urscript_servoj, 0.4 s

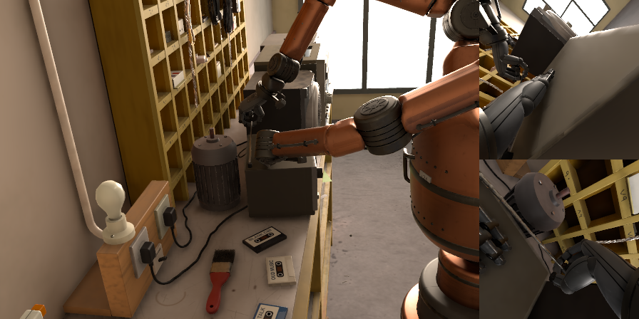R joints 9 56 -9 91 52 -18 -75, 598 -308 1012, -1 -25 -97, 100 -7 0, 0, tips 14 34 90, 16 41 91, 6 38 53, -8 36 47. L joints 13 111 67 45 -49 43 -79, 547 -161 929, 1 -31 -95, -3 95 -31, 28, tips 47 -87 62, 22 -123 78, 4 -132 81, -15 -124 79. Torso joints 319. Camera 577 1097 1558, 4 -91 -42, -100 -1 -9
servoj([0.1536, 0.9716, -0.1610, 1.5818, 0.9030, -0.3129, -1.3093]) # right
rq_move(255) # right
set_thumb([0.014, 0.034, 0.090]) # right
set_index([0.016, 0.041, 0.091]) # right
set_middle([0.006, 0.038, 0.053]) # right
set_ring([-0.008, 0.036, 0.047]) # right
servoj([0.2317, 1.9299, 1.1622, 0.7907, -0.8478, 0.7522, -1.3728]) # left
rq_move(168) # left
set_thumb([0.047, -0.087, 0.062]) # left
set_index([0.022, -0.123, 0.078]) # left
set_middle([0.004, -0.132, 0.081]) # left
set_ring([-0.015, -0.124, 0.079]) # left
set_torso([0.319])

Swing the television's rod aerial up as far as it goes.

servoj([0.1703, 0.9717, -0.1375, 1.5833, 0.8662, -0.3395, -1.2909]) # right
set_thumb([0.017, 0.051, 0.079]) # right
set_index([0.019, 0.028, 0.079]) # right
set_ring([-0.008, 0.036, 0.048]) # right
servoj([0.2056, 1.9345, 1.1499, 0.7506, -0.8544, 0.7651, -1.3639]) # left
rq_move(218) # left
set_thumb([0.047, -0.087, 0.063]) # left
set_index([0.023, -0.115, 0.087]) # left
set_middle([0.004, -0.124, 0.091]) # left
set_ring([-0.015, -0.116, 0.087]) # left
